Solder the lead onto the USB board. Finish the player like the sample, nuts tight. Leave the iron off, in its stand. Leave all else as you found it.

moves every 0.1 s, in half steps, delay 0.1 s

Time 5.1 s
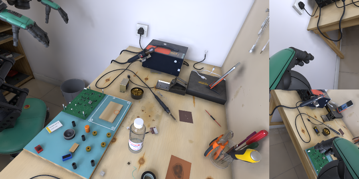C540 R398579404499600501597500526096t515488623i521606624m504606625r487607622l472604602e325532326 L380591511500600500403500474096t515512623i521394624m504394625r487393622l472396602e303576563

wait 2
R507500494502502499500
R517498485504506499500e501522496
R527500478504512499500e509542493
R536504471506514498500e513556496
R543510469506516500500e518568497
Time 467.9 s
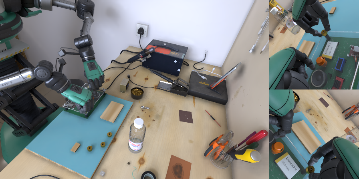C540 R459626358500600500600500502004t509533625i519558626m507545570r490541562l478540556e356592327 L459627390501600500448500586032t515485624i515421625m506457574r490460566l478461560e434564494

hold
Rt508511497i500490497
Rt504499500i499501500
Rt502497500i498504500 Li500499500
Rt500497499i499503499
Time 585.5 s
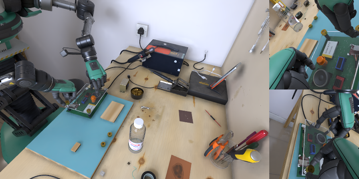C540 R438623366500600500563500577006t515531624i516560625m506544567r490542559l479540554e347596326 L461627390500600500446500584032t515486624i515421625m506457574r490460566l478461560e434565494

hold
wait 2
Li500499500
R501500498
hold
Lt501499500
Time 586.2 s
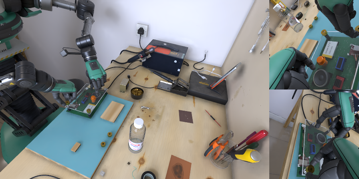C540 R438624366500600500563500578006t515531624i516560625m506544567r490542559l479540554e347596326 L461627390500600500446500584032t515486624i515421626m506457574r490460566l478461560e434565494

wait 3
R500502500
R500504500 Lt501498500
R500506500 Li500499499
R502506499
R502506499
R502506499
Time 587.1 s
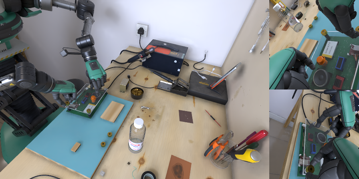C540 R438624366500600500563500577006t515531624i516560625m506544567r490542559l479540554e347596326 L461628390500600500446500584032t515486624i515420625m506457574r490460566l478461560e434565494

R500506500 Lt501499501i500500501
R500506500
R500506500t501504500i500496499 Li500501501
hold
Rr500500501
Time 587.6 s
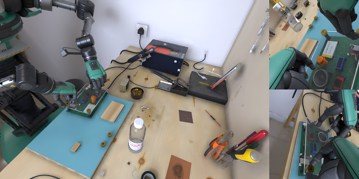C540 R438626366500600500563500577006t515531624i516560625m506544567r490542559l479540554e347596326 L461627390500600500446500584032t515486625i515421626m506457574r490460566l478461560e434565494

Rt501505499 Lt501499500
Ri501495499
Rr500500499
Rt500502499i500498499m500500501r500500501l500500501
Rt500496500i500504500m500500502r500500502l500500502
Rt498495500i501505500m500500503r500500503
Rt494497500i506503500m500500503r500500503l501500502 Li500499499
Rt489502500i510499500m500500503l501500502
Rt488506500i511495500r500500502
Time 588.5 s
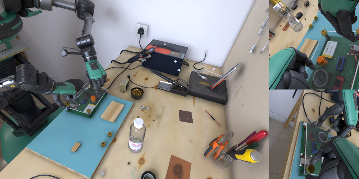C540 R438626366500600500563500578012t511527624i520564625m506544570r490541563l479540557e347597326 L461627390500600500446500584032t515486625i515421625m506457574r490460566l478461560e434565494

Rt492507500i507494500m500500502l500500501 Lt501499499
Rt499507500i502493499r500500502l500500501
Rt504508500i497492499 Li500501501
Rt506508499i495492498 L498514501t501499500
Rt506504500i496495499m500500501l500500501
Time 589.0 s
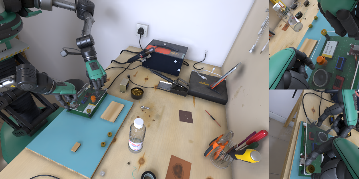C540 R438626366500600500563500578000t504537625i527555625m506544573r490541565l479540558e347597326 L461628390500600500446500584032t515486624i515421625m506457574r490460566l478461560e434566494

L499514502t501499501
Rt507503499i497496498
Rt508503499i496496498
Rt509502499i495496498
Rt509503499i494496498r500500501
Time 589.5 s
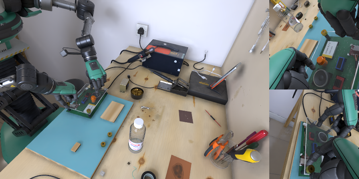C540 R438626366500600500563500578002t507534624i523557626m506544573r490541566l478540559e347597326 L461627390500600500446500584032t515486624i515421626m506457574r490460566l478461560e434566494

Rt509504499i494495498 Li500499500
Rt509505498
Rt507506498 Lt500499501
Rt503499500i499501500m500501501
Rt502496500i499504500 Lt500499500
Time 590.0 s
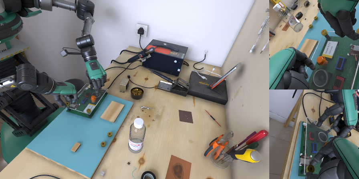C540 R438626366500600500563500578006t515531625i516560626m506544574r490541566l478540559e347597326 L461627390500600500446500584031t515485625i515421626m506457574r490460566l478461560e434565494

Rt501495500i499505500
Rt497496500i503503500 L499514502
Rt491500500i509500500
Rt486504500i512496500
Rt488507500i511494500
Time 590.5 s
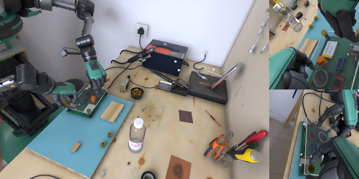C540 R438626366500600500563500578012t510527625i522563626m506545575r490541566l478540559e347597326 L461627390500600500446500584032t515485624i515421626m506457574r490460566l478461560e434565494

Rt495507500i505493499 Lt500500501i500500499
Rt502508499i498493498 Lt500501500
Rt506508499i495492498 Lt500501500
Rt507505500 Li500500501
Ri497496499 Li500500501
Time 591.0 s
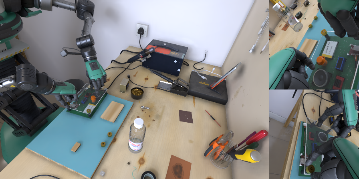C540 R438626366500600500563500578000t505537624i526555625m506545575r490541566l478540559e347597326 L461628390499600500446499584032t515485624i515421625m506457574r490460566l478461560e434565494

Rt506502500i497496499
R501502498t507502499i496497498
Rt507502499i495497498
Rt508503499i494496498
Rt508504498i495495498
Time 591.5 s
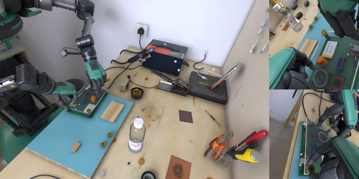C540 R438626366500600500563500578003t509533625i521558626m506545575r490541566l478540559e347597326 L461627390500600500446500584032t515486624i515421625m506457574r490460566l478461560e434566494

Rt508505498i496495498
Rt507506498
Rt504499500i498501500
Rt503497500i499503500
Rt502495500i499505500
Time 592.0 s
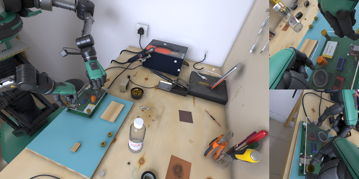C540 R438626365500600500563500578008t516530625i516561626m506545575r490541566l478540559e347597326 L461627390500600500446500584032t515486624i515421625m506457574r490460566l478461560e434566494

Rt498496500i500503500
Rt492498500i506501500
Rt487503500i511497500 Li501499500
Rt487506500i512494500
Rt492507500i507494500
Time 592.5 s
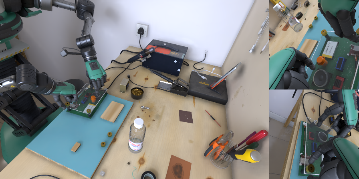C540 R438626365500600500563500577009t504529625i526561626m506545575r490541566l478540559e347597326 L461627390500600500446500584032t515486624i515421625m506457574r490460566l478461560e434566494

Rt499507500i501493499 Li500499500
Rt505508499i496492498
Rt507508499i495492498
Rt506504500i496495499
Rt506502500
Rt506502499i496496498
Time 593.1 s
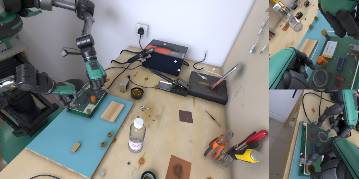C540 R438626366500600500563500578000t505537625i526556626m506545575r490541566l478540559e347597326 L461627390500600500446500584032t515485624i515421625m506457574r490460566l478461560e434566494

Rt507502499i496496498
Rt508502499i495496498
Rt509503499i495495498
Rt509504498i495495497
Lt499501501i499499500
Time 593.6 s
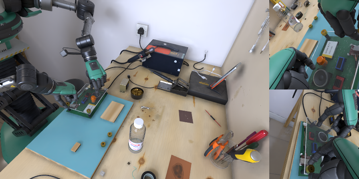C540 R438626366500600500563500578004t510533625i520559626m506545575r490541566l478540559e347597326 L461627390500600500446500584032t515485624i515421625m506457574r490460566l478461560e434565494

Rt506506498i498493498
Rt503498500i499501500
Rt502495500i499504500 Li500501500
Rt501495500
Rt496497500i504503500 Lt500501500
